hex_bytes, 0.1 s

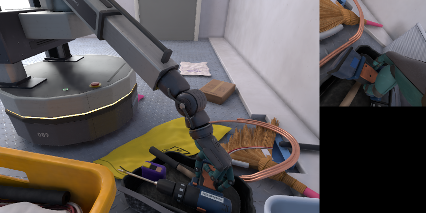R 138 455 362, -22 96 -18, 84 9 -54, 50, tips 15 15 122, 24 78 123, 7 83 123, -8 30 71, -17 31 62. Camera 559, -1 50 86, 100 1 0

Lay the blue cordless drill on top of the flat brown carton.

8008008008008008009F28008008008008008008008008008017FD7F28028037F0
